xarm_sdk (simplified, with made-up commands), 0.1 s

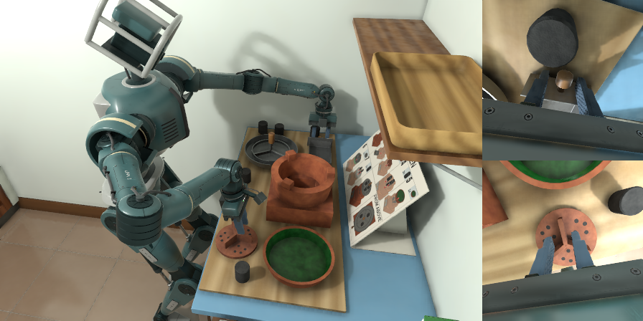R 380 -221 95, 17 -2 -98, -10 -99 0, 28. L 616 356 35, 0 -20 -98, 100 0 0, 42. Base. Camera 509 -900 876, -15 78 -61, 98 17 -2
right.set_servo_cartesian([379.8, -221.3, 94.9, 179.9, -10.0, -5.9])
right.set_gripper_position(219)
left.set_servo_cartesian([615.7, 356.5, 35.0, -179.9, 11.7, 89.9])
left.set_gripper_position(322)
base.move(0.0, 0.0, 0.0)

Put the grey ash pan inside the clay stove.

right.set_servo_cartesian([379.9, -221.5, 94.6, 179.9, -10.0, -5.9])
left.set_servo_cartesian([615.5, 354.7, 30.0, -179.9, 11.7, 89.8])
left.set_gripper_position(13)
base.move(-0.2, 0.0, 0.0)
